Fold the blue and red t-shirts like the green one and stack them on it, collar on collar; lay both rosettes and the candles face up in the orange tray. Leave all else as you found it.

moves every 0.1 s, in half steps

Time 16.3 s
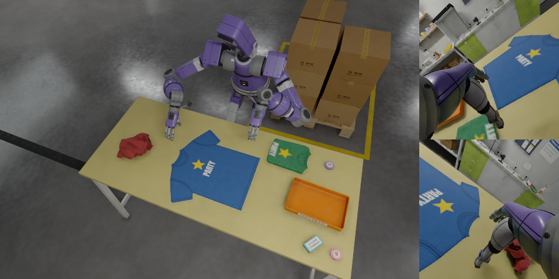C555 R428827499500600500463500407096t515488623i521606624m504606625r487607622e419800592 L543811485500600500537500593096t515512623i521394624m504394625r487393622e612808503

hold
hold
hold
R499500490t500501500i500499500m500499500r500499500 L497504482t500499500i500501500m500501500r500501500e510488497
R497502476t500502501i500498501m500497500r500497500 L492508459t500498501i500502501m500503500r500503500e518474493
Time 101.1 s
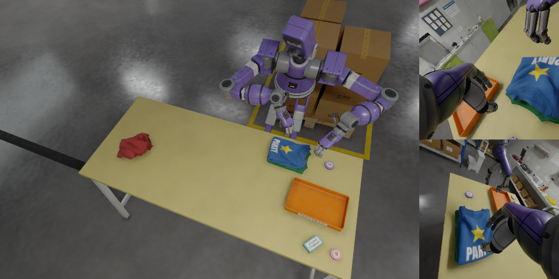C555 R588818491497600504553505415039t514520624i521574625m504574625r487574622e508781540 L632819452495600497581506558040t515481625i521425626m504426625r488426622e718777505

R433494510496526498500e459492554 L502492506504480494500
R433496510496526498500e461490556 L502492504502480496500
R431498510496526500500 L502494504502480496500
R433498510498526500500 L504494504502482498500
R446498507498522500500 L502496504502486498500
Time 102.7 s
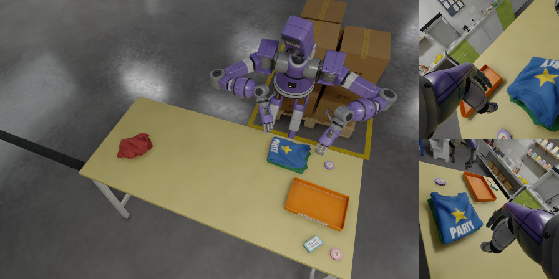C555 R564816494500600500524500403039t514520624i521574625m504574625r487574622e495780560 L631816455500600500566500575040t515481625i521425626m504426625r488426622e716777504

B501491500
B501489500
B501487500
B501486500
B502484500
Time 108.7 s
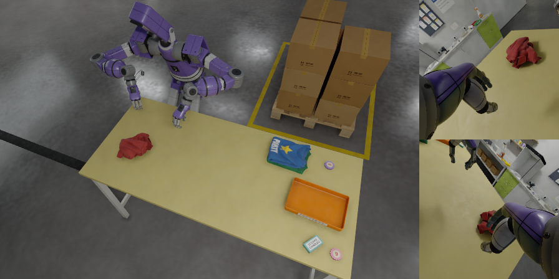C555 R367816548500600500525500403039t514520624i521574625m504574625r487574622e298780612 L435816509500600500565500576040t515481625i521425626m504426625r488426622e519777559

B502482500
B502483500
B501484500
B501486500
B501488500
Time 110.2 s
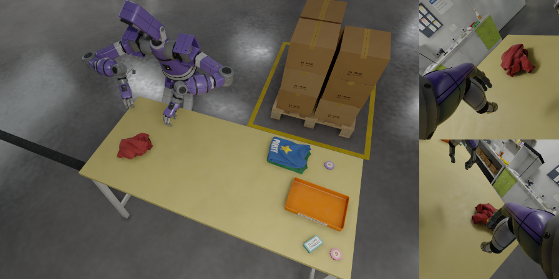C555 R354816551500600500525500403039t514520624i521574625m504574625r487574622e285780616 L422816512500600500565500576040t515481625i521425626m504426625r488426622e506777562

hold
R484500493502504500500t501499500i500501500m500501500r500501500 L490498493502498498500r500499500
R467498482504510500500t501498500i500502500m500502500r500502500 L481498487502494498500t500501500i500499500m500499500r500498500
R446496471506518500500t500498500 L467498476504492496500
R432496462506522502500t500498500i500502500 L462496470506490496500t500502500m500498500
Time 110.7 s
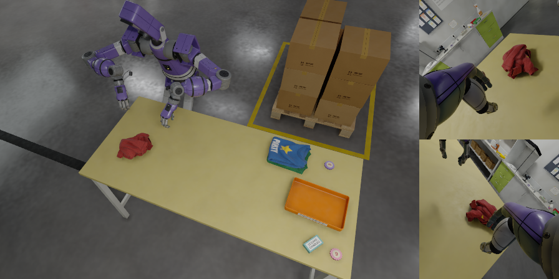C555 R346816547500600503516503401042t515518624i521576625m504576625r487576622e284779617 L418816509502600502562497579041t515481625i521425626m504425625r488424622e502779558

R424496458508524502500m500501500 L456496467506488494500i500499500r500499500
R424496460508524500500t500498500m500501500r500502500 L456496467506488494500t500502500r500499500
R424496460508524500500t500499500i500501500m500501500 L456496467506488494500i500498500m500499500r500499500
R424496460508526500500t500498500i500501500m500502500 L456496467506488496500t500502500m500498500r500498500
R426496460506524500500t500499500i500501500 L458496467506488496500
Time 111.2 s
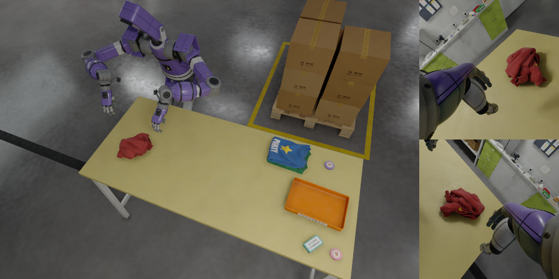C555 R326815537501599511494511401046t515516624i521577625m504578625r487578622e284777617 L406815501505599509553489584046t514484625i521423626m504422625r488422622e486782546

R426494460506524500500t500498500i500502500m500502500r500501500e503488490 L458496467504490496500i500499500r500498500
R424494460508524500500e505486484 L458496469504490496500t501501500i500499500m500499500
R426496462508524500500r500502500e507488480 L458496469506488496500t501502500i500498500m500499500r500499500
R442498469506520500500 L467498474506490496500
R457498475502514500500 L475498481504494498500t500501500
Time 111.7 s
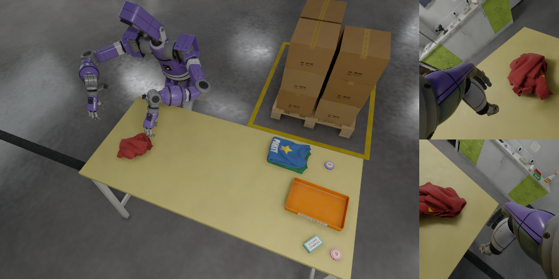C555 R308814527505598517475517405049t515515624i521579625m504579625r487580622e286775613 L396814493508598516544482588050t515486625i521421626m504421626r488421622e470782539

R477498489500506500500 L486498491
L496498498498498500500
hold
hold
L488506495498498502500i500501500
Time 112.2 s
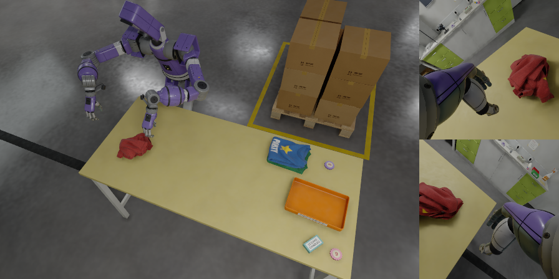C555 R307814527505599517473517405049t515515624i521579625m504579625r487580622e286775612 L395814492507599515543483589050t515486625i521421626m504421626r488421622e468781538

L475512491494496504500t500499500m500501500r500501500
L461524486490496503500t500494499i500503499m500502499
L453530483488494505500t500498500i500502500m500502500r500502500e470512496
L449538483488494505500t500497500i500503500e468516496
L449542483488494505500t500501500i499500500m500499500e466520498
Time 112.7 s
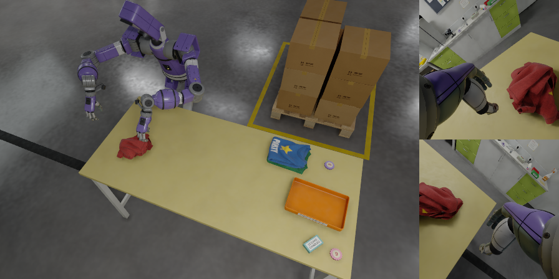C555 R307814527505599517473517405049t515515624i521579625m504579625r487580622e286775612 L384821488503600507539493592044t515482624i521424626m504423625r488422622e462784537

L453550485488494505500i500500499m500501500
R500498498 L457546485490494505500i500499500
L463556490494496504500m500501500
L465556490496498502500
L470560492
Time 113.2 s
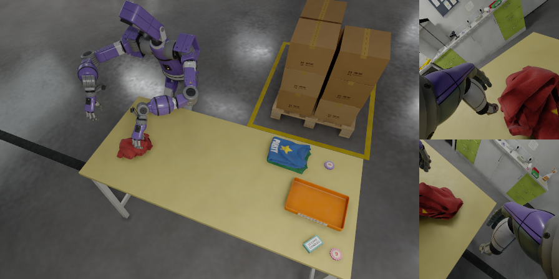C555 R307814526505599517473517405049t515515624i521579625m504579625r487580622e286775612 L373835485500600501536499593045t515483624i521423626m504424625r488423622e452791538

L474560494
L484552499
L490536499
L496520500
hold
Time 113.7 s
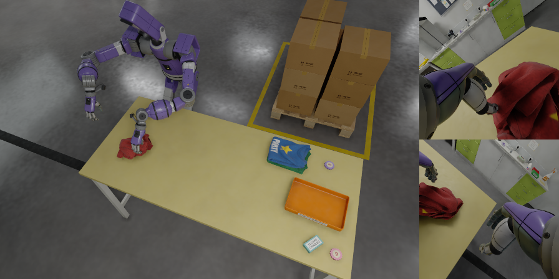C555 R307814526505599516473517405049t515515624i521579625m504579625r487580622e286775612 L370845484500600500536500593045t515483624i521423626m504424625r488423622e447797539

hold
L500504500
L500508500
L500516500
L500520500e500502500
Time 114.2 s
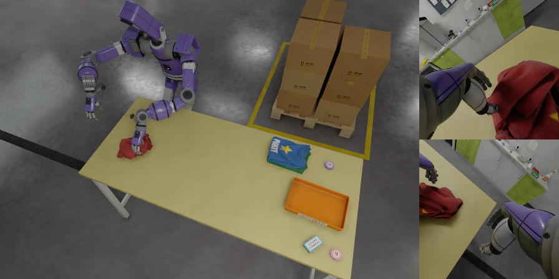C555 R307814526505599516473517405049t515515624i521579625m504579625r487580622e286775612 L370848484500600500536500593045t515483624i521423626m504424625r488423622e447797539

L502524500
L502522500
L500522500
L498522500
L500516500
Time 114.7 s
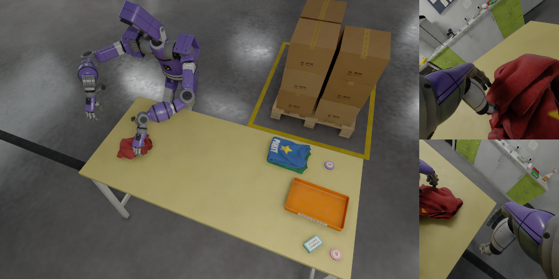C555 R307814526505599516473517405049t515515624i521579625m504579625r487580622e286775612 L370853484500600500536500593045t515483624i521423626m504424625r488423622e447799540

L500512500
hold
L500504500
hold
Lt500499500i500501500r500505500
Lt500492499i500505499m500502499r500506500
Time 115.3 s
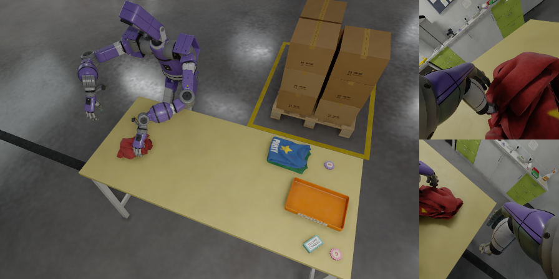C555 R307814526505599516473517405049t515515624i521579625m504579625r487580622e286775612 L370854484500600500536500593044t515483624i521424625m504424625r488425622e447800540

Lt500498500i500502500m500502500r500502500
Lt500495500i500503500r500503500
Lt501488498i500507499m500504500r500503500
Lt501482496i500511498m500506499r500504500
Lt502479494i500513497m500508498r500504500
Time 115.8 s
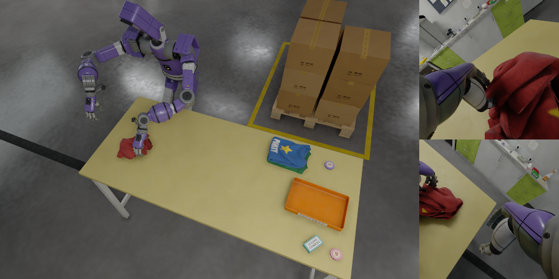C555 R307814526505599516473517405049t515515624i521579625m504579625r487580622e286775612 L370854484500600500536500593018t516466621i521435624m504430624r488431622e447800540

Lt501489497m500507499r500505500
Lt500493498i500506499m500506499r500505500
Lt500499501i500503500m500503500r500504500
Lt500494499i499506499m500503500r500504500
Lt500495499m500503500r500503500
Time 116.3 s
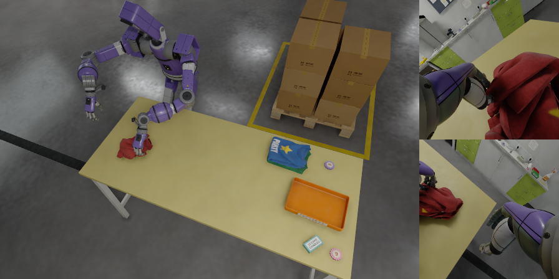C555 R307814526505599516473517405049t515515624i521579625m504579625r487580622e286775612 L370854484500600500536500593006t516459621i521439624m504437624r488438622e447800540

Lt501489496i500509497m500505499r500503500
Lr500503500
Lt502483493i500513496m500506499
Lt502481491i499515495m500506498r500502500
Lt502481491i499516495m500506498r500502500
Lt502480491i499517494m501507498r500503500
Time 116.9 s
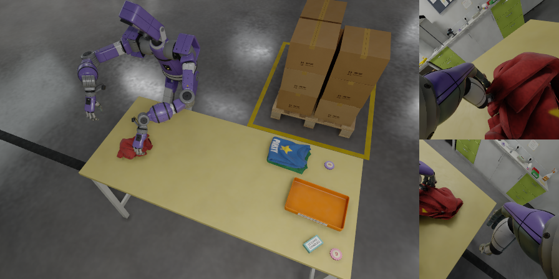C555 R307814526505599516473517405049t515515624i521579625m504579625r487580622e286775612 L370854484500600500536500593003t517458621i521440625m504441624r488442622e447800540

hold
Lt502478490i498518494m501507498r500502500
Li498518493m500508497r500502500
Lt502477489i499519493
Li500520492m500508496r500502500
Lt502476488
hold
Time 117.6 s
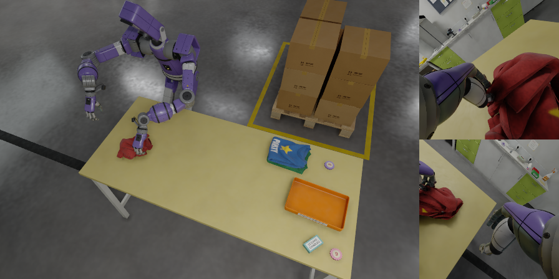C555 R307814526505599516473517405049t515515624i521579625m504579625r487580622e286775612 L370854484500600500536500593002t517458622i521440625m504442625r488447622e447800540

Lm500508497
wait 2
L500488500m501509496r500501500
L500476500t502475488i499520492
L500460500
L500450500
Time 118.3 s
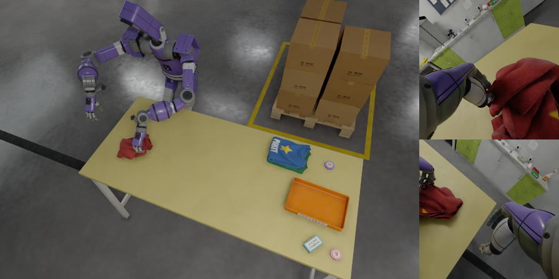C555 R307814526505599516473517405049t515515624i521579625m504579625r487580622e286775612 L370848484500600500536500593002t517458622i520440626m504443625r488448622e447798540

L502444500
L502446500500500500500i499521491
L502442500498500500500e509470490
L504444500498500500500
L506446500498500502500i503521492
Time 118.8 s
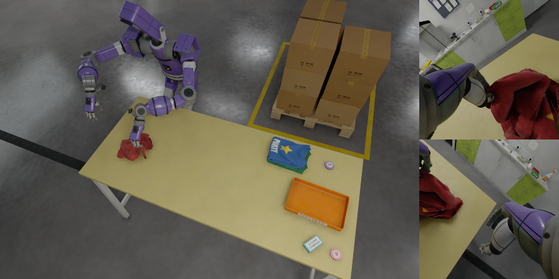C555 R307814526505599516473517405049t515515624i521579625m504579625r487580622e286775612 L371834484500600499536501593001t516458622i517440625m504443625r488448622e449792537

L506446502496500502500
L506446502496500502500r500501500
L508444502496500502500t501474487m501509496
L510444503496500502500
L510448503494500502500
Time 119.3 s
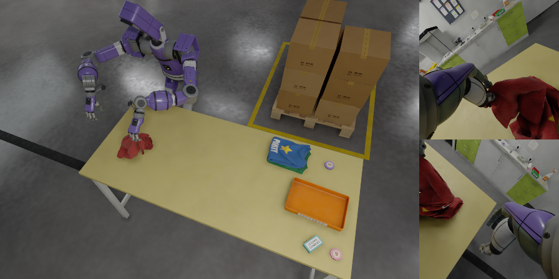C555 R307814526505599516473517405049t515515624i521579625m504579625r487580622e286775612 L373819485498600494536506593001t518458622i524441626m505443625r488448622e452787536

L508456502494500502500t501474487
L506468500i496521491e510484499
L502484500e506486498
Lm500510496
hold
